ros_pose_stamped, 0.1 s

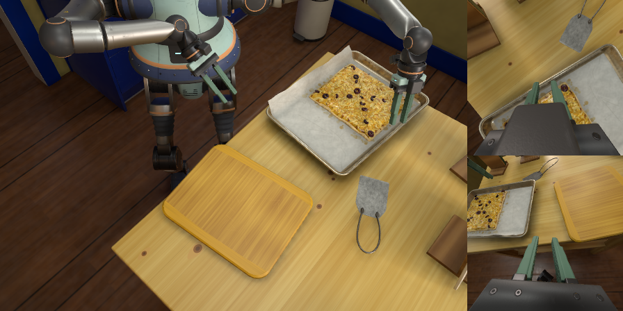R 327 138 147, 41 57 -72, 59 -76 -27, 27. L 412 628 104, 38 1 -93, 19 -98 7, 24. Camera 1065 110 943, -55 3 -83, 6 100 0
right_pose: {position: {x: 0.3274, y: 0.1385, z: 0.1467}, orientation: {x: -0.892, y: -0.251, z: -0.294, w: 0.235}}
right_gripper: {position: 0.0272}
left_pose: {position: {x: 0.4119, y: 0.6276, z: 0.1038}, orientation: {x: 0.976, y: 0.101, z: 0.193, w: 0.014}}
left_gripper: {position: 0.0240}

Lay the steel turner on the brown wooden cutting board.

right_pose: {position: {x: 0.3274, y: 0.1392, z: 0.1464}, orientation: {x: -0.892, y: -0.251, z: -0.293, w: 0.234}}
left_pose: {position: {x: 0.4305, y: 0.6154, z: 0.1048}, orientation: {x: 0.976, y: 0.083, z: 0.203, w: 0.010}}
